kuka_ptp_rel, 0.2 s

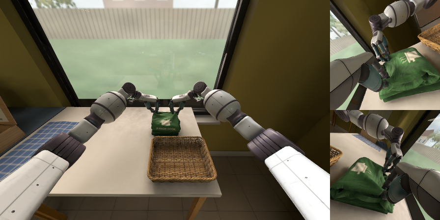R joints 92 26 -52 62 98 -69 -58, 904 -70 97, 4 23 -97, 20 95 23, 1, tips 19 45 153, 27 66 155, 6 67 155. L joints 90 24 -46 61 95 -70 -57, 913 72 94, 6 -26 -96, -24 94 -26, 0, tips 19 -49 153, 33 -64 155, 6 -58 152. Torso joints 414. Base. Head 0 35. Camera 232 0 583, 82 0 -57, 0 -100 0

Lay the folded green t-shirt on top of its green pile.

R: PTP_REL {A1 -0.07, A2 0.08, A3 0.07, A4 -0.05, A5 0.03, A6 -0.06, A7 -0.15}
R: GRIP(28.8)
R: SET_thumb({thumb_x -0.7, thumb_y -16.2, thumb_z 1.9})
R: SET_index({index_x 1.3, index_y 14.8, index_z 0.5})
R: SET_middle({middle_x 0.3, middle_y 11.8, middle_z -0.3})
